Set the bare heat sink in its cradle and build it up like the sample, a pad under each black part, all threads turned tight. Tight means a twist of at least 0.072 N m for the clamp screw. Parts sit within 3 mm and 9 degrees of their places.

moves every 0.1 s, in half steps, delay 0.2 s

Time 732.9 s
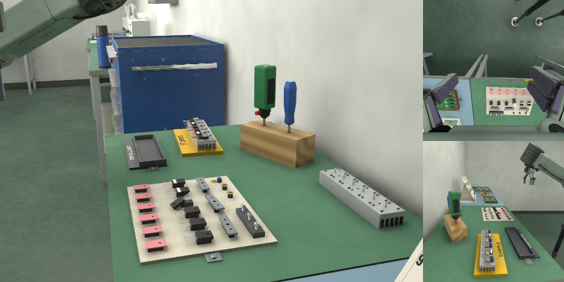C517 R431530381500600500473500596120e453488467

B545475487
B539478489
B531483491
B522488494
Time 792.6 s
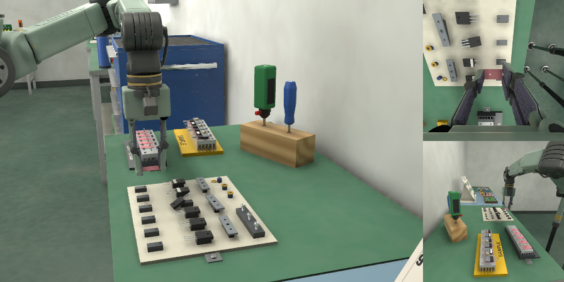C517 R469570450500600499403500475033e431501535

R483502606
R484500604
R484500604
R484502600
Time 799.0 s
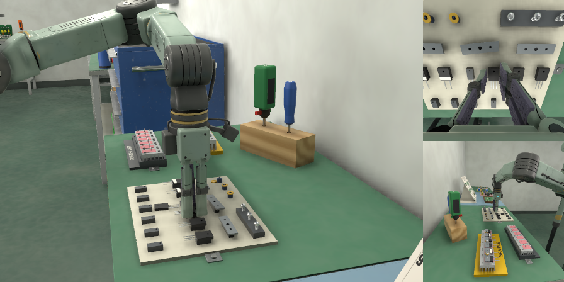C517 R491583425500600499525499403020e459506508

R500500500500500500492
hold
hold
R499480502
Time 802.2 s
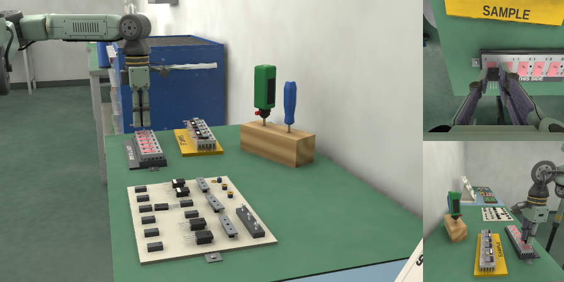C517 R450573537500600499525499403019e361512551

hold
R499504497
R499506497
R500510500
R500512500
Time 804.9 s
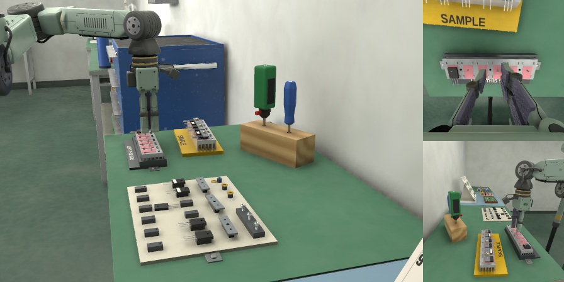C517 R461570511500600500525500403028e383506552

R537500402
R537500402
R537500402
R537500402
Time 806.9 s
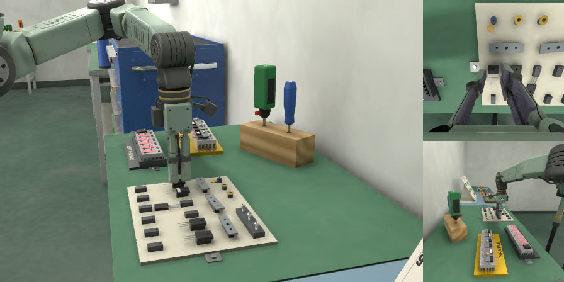C517 R482581458500600500525500403028e436505534

Re501512503
R500504500
R500500500500500500486
hold
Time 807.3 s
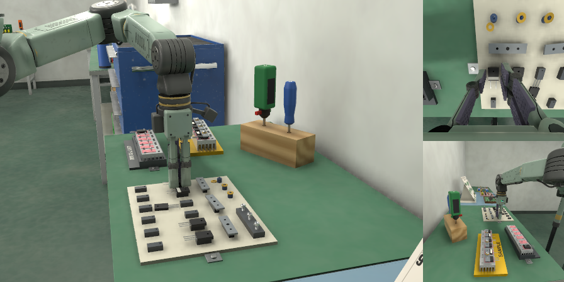C517 R482583458500600500525500403028e436507534

hold
hold
hold
hold
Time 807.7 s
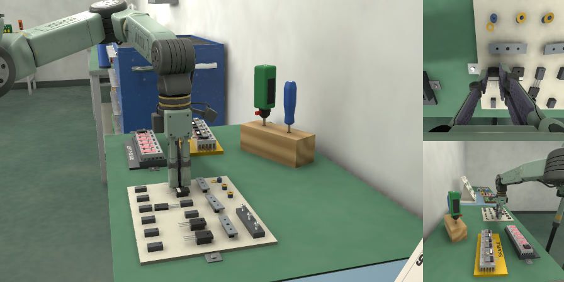C517 R482583458500600500525500403020e436507534

R500500500500500500492
hold
hold
hold
hold
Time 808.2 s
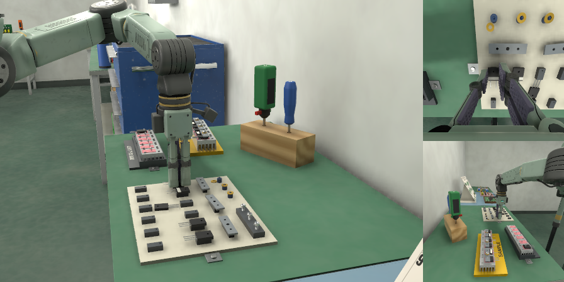C517 R482583458500600500525500403019e436507534

R499480502
R497458505
R488442528
R479444554
R470464577
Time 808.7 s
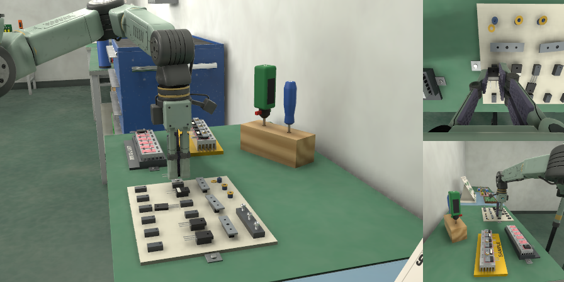C517 R481575460501600500525500403019e432503536

R463484593
R461498597
R460500599
R461500597
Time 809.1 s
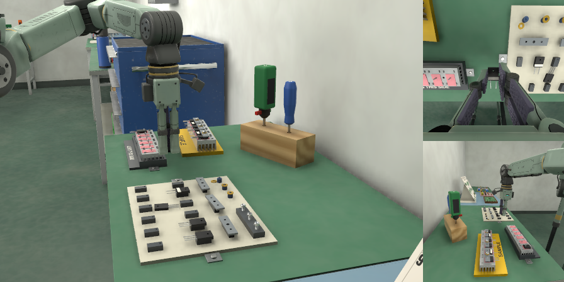C517 R473570478501600500525500403019e413502546

R460500599
R463502598e401518521
R462502600e402520515
R461500597e409516507
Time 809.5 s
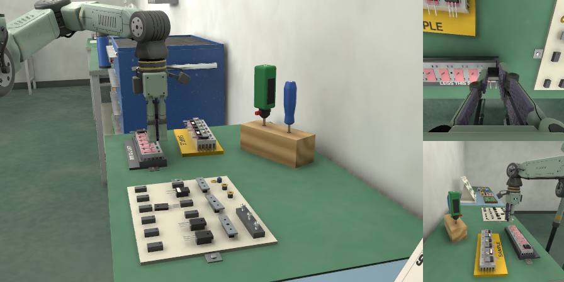C517 R465570499501600500525500403019e390505551

R461500597e411518503
R463502593e422516498
R468506585
R476514560
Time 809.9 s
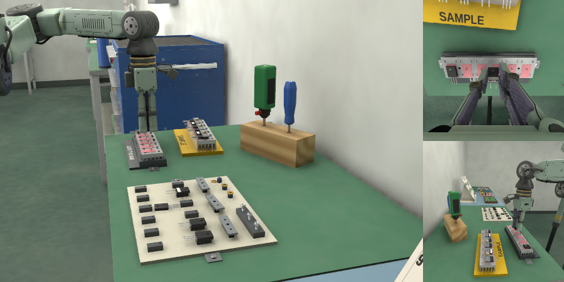C517 R456571520501600500525499403019e371509552

R486520536
R494514515
hold
hold
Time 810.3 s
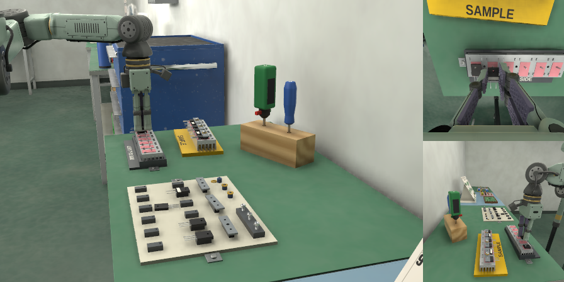C517 R452574529500600500525500403019e365511551

hold
R500502500
R502506501
R502510501
R500512500500502500500
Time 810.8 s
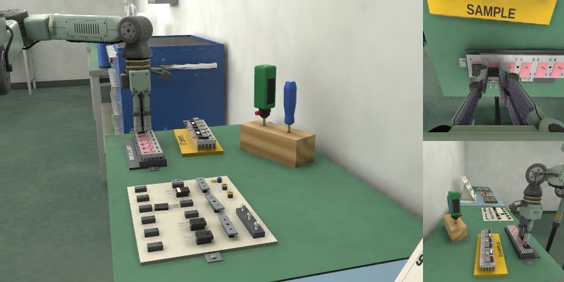C517 R452574529500600500525500403019e365512551

R498512499
R500510500
R500506500
hold
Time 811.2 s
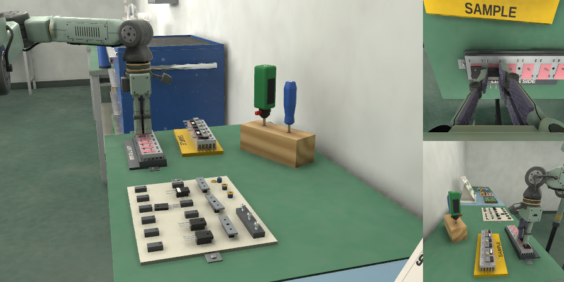C517 R452576529500600500524500403019e365513552

hold
hold
R500500500500500500510
R500500500500500500505
hold
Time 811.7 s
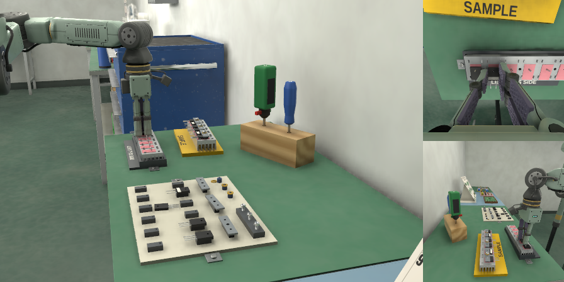C517 R452577529500600500525500403019e365513552

hold
hold
hold
R504482493
R507466481500500500503
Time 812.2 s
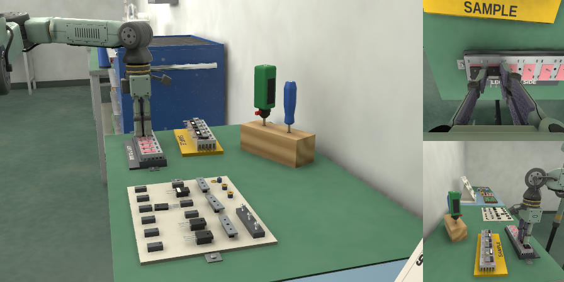C517 R452577529500600500525500403025e365513552

R516466452
R526478423
R533490405
R533498400
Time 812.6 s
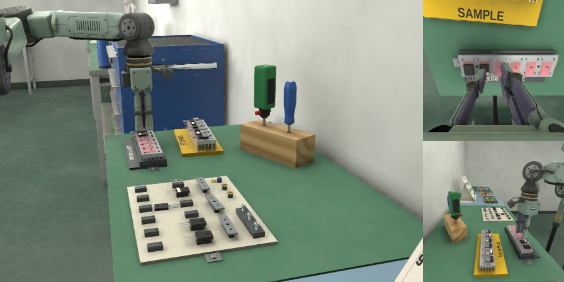C517 R456571519500600500525500403028e371508552

R533500398
R533500400
R534500398
R533500400
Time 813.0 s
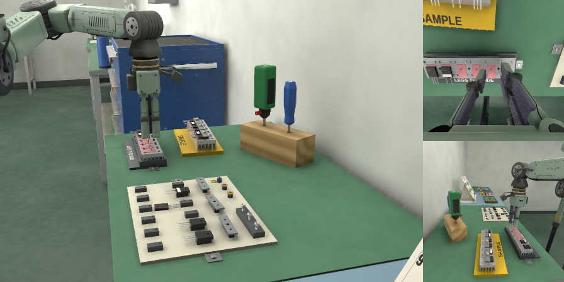C517 R463570498500600501525501403028e391504551

R533500400
R535500401e601496466
R536500399
R534500403
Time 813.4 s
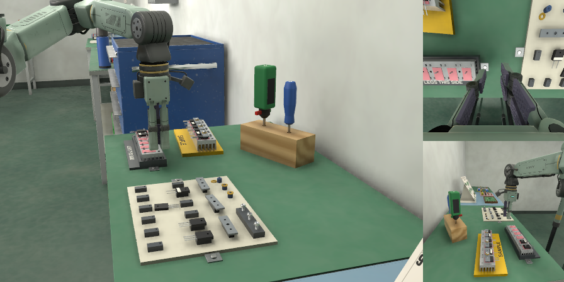C517 R471570476500600501525501403028e414501545

R533498400498500499500
R533500400
R533500400
R534500398
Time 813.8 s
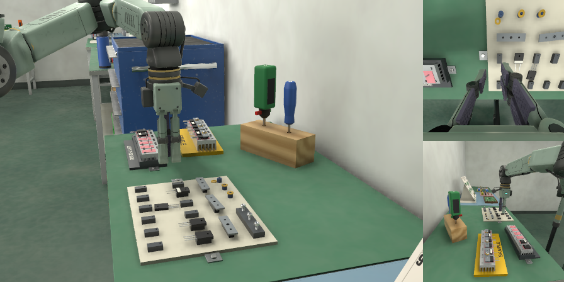C517 R479570455500600500525500403028e434499533

R533500400
R534500403
R535500401
R533502402
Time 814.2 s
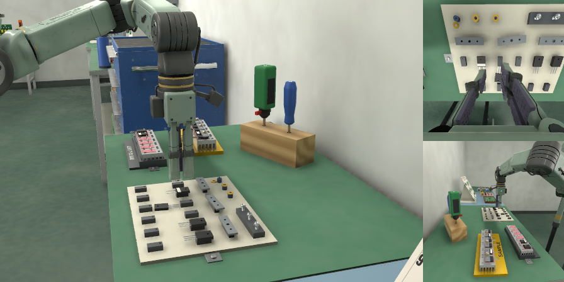C517 R486570433500600500525501403028e451499516

R528512415
R523524433
R515534463
R506534485498500499500
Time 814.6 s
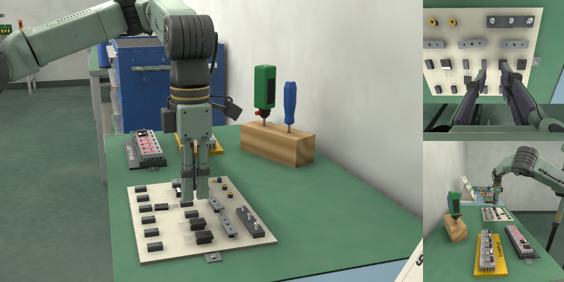C517 R493573415500600501525501403028e462501499

R501522498e506522501
R500508500e503512504
hold
hold
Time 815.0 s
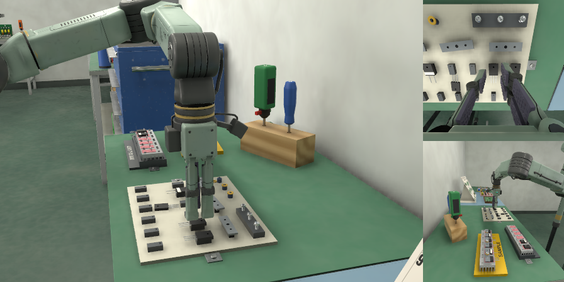C517 R494578413500600500525500403028e463504498

R502504501
R502512501
R500518500
R500518500
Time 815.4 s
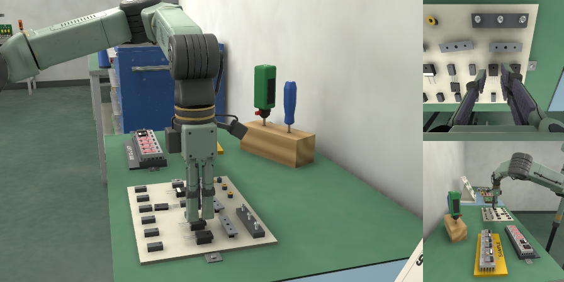C517 R494579413500600500525500403028e464505498

R500516500
R500514500
hold
hold
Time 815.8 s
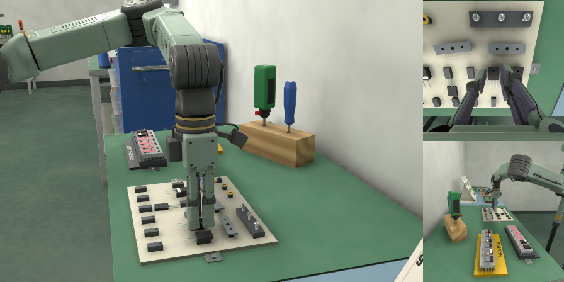C517 R494583413500600500525500403028e464506497

R500500500500500500486
hold
hold
hold
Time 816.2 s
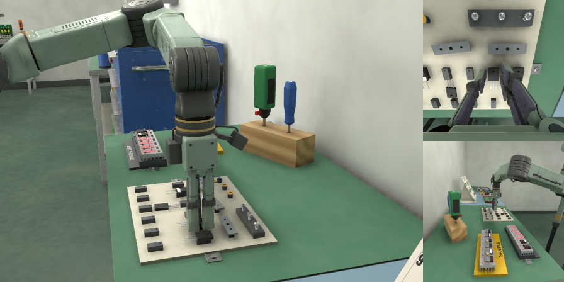C517 R494583413500600500525500403023e464507497

hold
hold
R500500500500500500492
hold
hold
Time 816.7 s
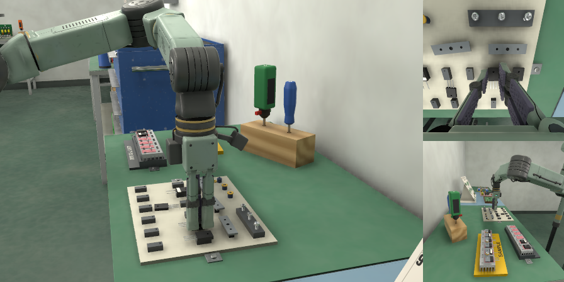C517 R494583413500600500525500403020e464507497

hold
hold
R500478500
R497454505
R489440530
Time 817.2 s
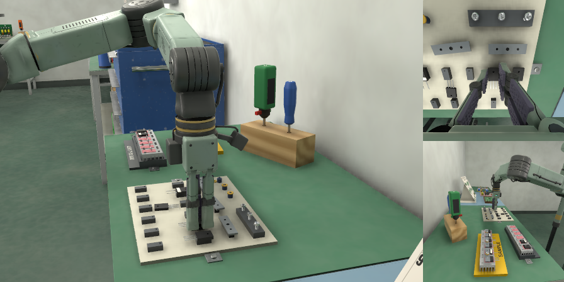C517 R494581413500600500525500403019e464506498

R480446560
R472464585
R467486595
R464498601
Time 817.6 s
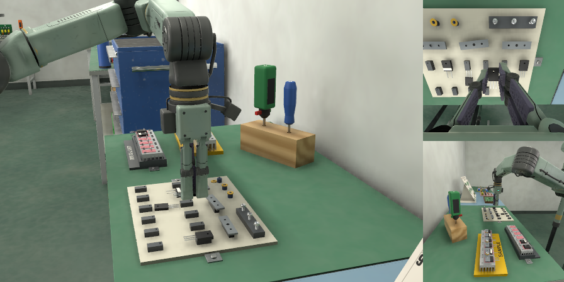C517 R490571424501600500525499403019e456499508

R465500603
R465500603
R466502602e422508577
R465502603e415512573
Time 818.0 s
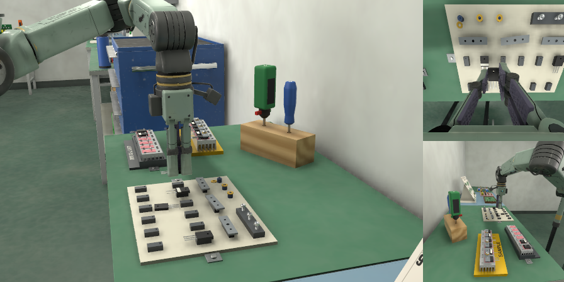C517 R482570446501600499525499403019e441498527

R466500602
R466500602
R464500601
R464502601
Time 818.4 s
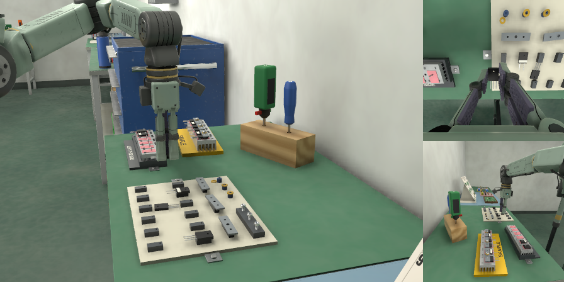C517 R474570468501600499525499403019e421501542

R467500600
R465500603
R465500603
R465500603e401520517
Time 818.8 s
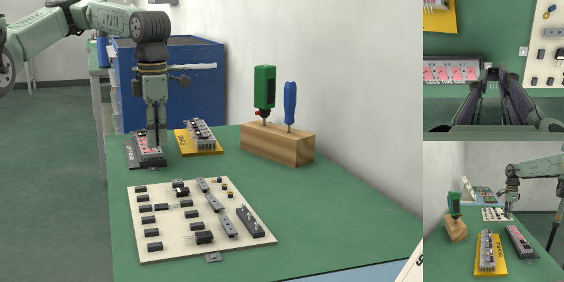C517 R466570490500600499525499403019e398503550

R466500597
R468504594
R470506588
R479512563
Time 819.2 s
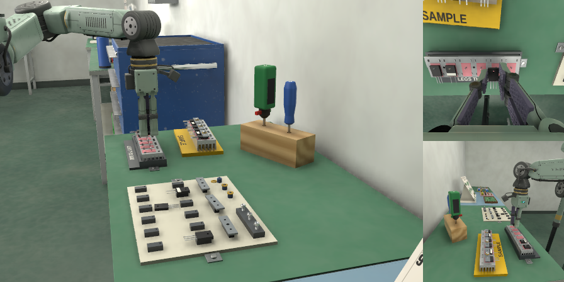C517 R458571511500600499525499403019e377507552

R487518538
R494514515
R500506504
hold
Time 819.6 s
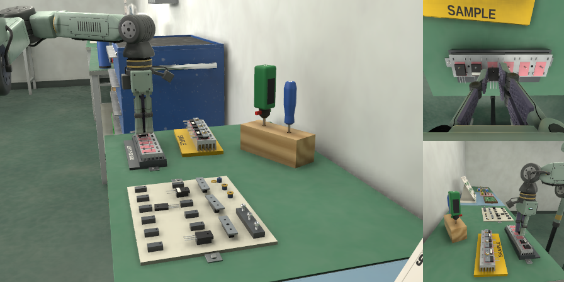C517 R455573521500600500525500403019e370510552

hold
R501502498500498500500
R501506498
R502510501
R500512500
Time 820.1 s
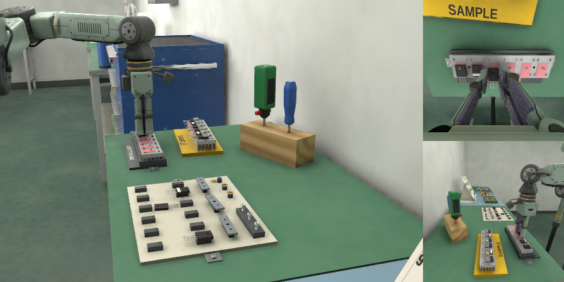C517 R455574521500600500526500403019e370510552

R500514500
R500512500
hold
R500502500
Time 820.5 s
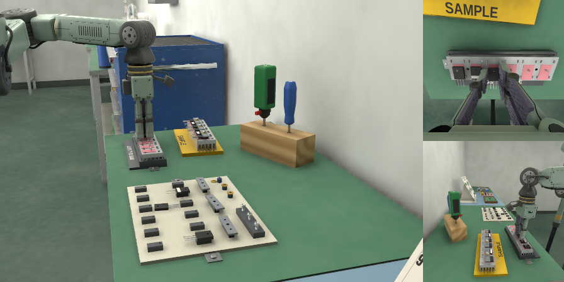C517 R455577521500600500525500403019e370511552

hold
hold
R500500500500500500510
R500500500500500500505
hold
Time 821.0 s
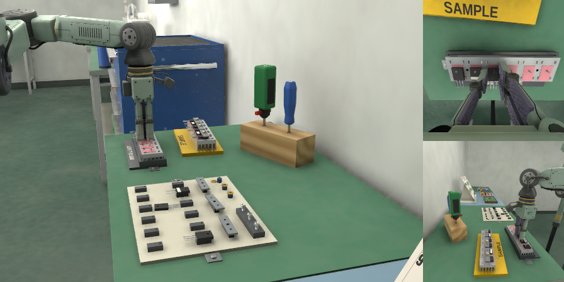C517 R455577521500600500525500403021e370511552

hold
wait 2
R502480492
R507464479500500500503
R518466448
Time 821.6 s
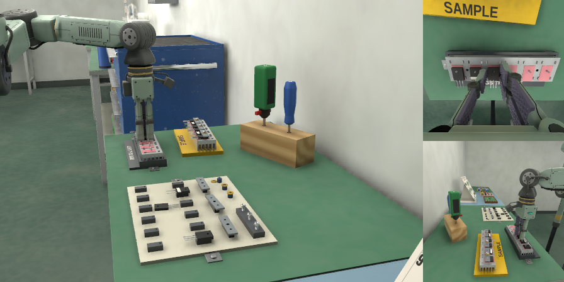C517 R455577521500600500526500403025e370511552

R528480420
R534490403
R533496400
R533500398e601490487
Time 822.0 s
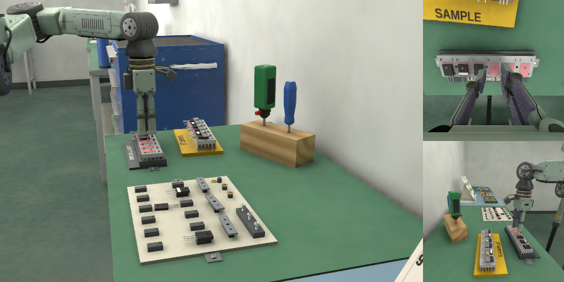C517 R459571508500600500525500403028e383505552

R534502398
R535500397
R534500398
R533500396
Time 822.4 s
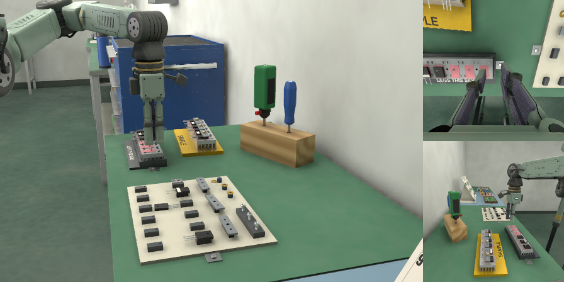C517 R467571486500600500525500403028e405502548

R535500397
R535500401
R533500400
R533498398
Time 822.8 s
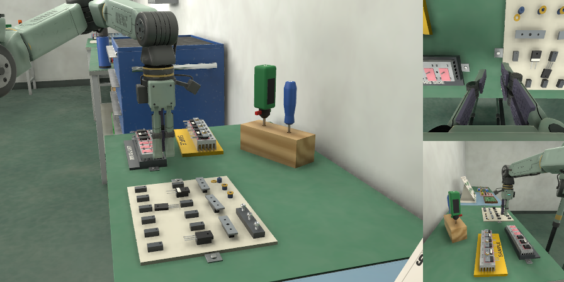C517 R475571464500600500525500403028e428499537

R535500397e586502425
R535500397e580504420
R534500398e572506418
R535500397
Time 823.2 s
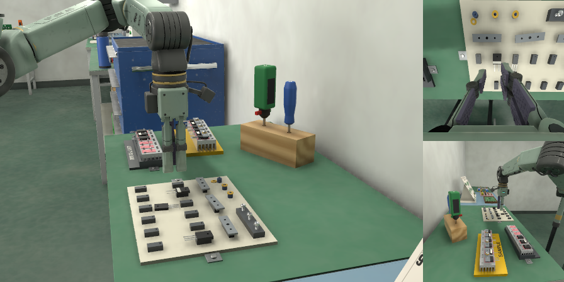C517 R483570442500600500525501403028e447499521

R534500398
R533500400
R532502404
R529512414
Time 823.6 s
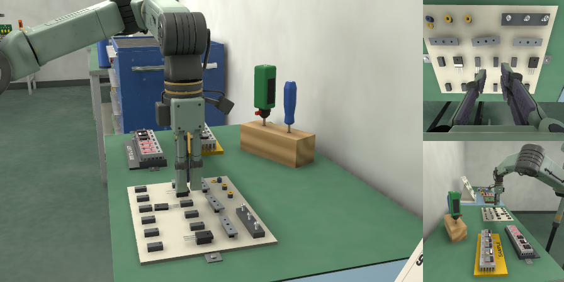C517 R490570420500600500525500403028e460500501

R524524431
R517534459
R508536484
R501524498
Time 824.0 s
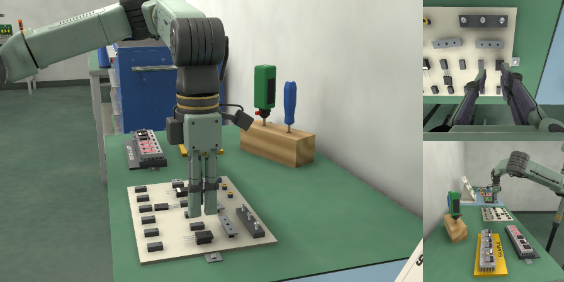C517 R496574403500600500525500403028e467503487

hold
R502500501
R502500501500500500500
hold
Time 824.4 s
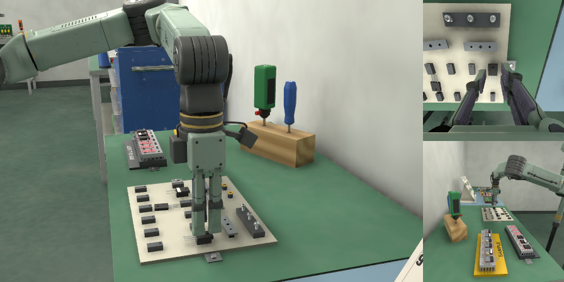C517 R496578402500600500525500403028e467505486

hold
R499504502
R501510503
R501516503
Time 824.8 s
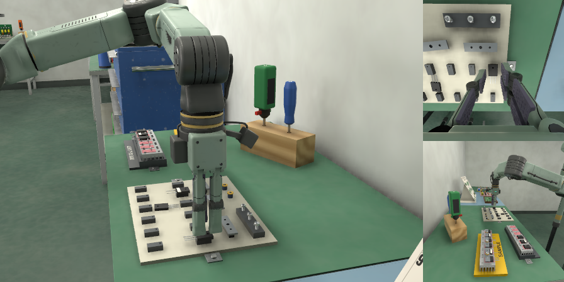C517 R497578402500600500525500403028e467505487

R500520500
R500518500
R500514500
hold
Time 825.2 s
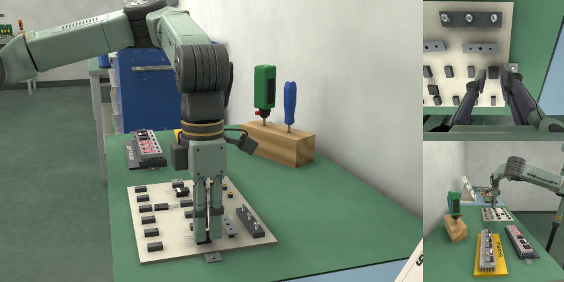C517 R497582402500600500525500403028e468507487

R500502500
R500500500500500500486
hold
hold
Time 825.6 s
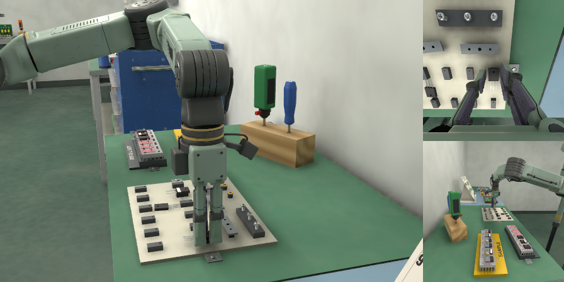C517 R497583402500600500525500403027e468507487

hold
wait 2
R500500500500500500492
hold
hold
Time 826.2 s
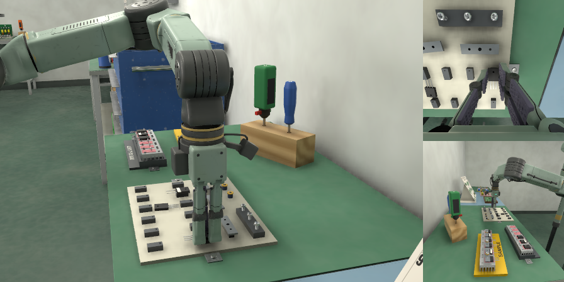C517 R497583402500600500525500403020e468507487

hold
hold
R499478502
R496454507
R488442532
